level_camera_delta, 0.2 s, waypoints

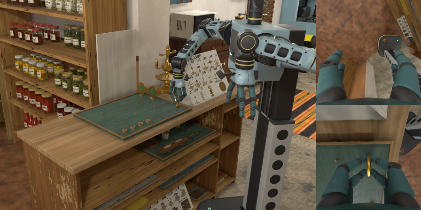R 124 688 1809, 0 100 0, 73 0 -69, 2, tips 18 -8 131, 19 10 131, -19 9 131, -19 -9 131. L 284 416 1045, 0 100 0, -15 0 99, 112, tips 19 66 131, 19 -66 131, -19 -66 131, -19 66 131. Base. Camera 751, 1 37 93, 100 -1 0

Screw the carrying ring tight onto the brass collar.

R500485500500500501498t500509496i500486493m500486493r500514493 L500500500500500500500 B500500500
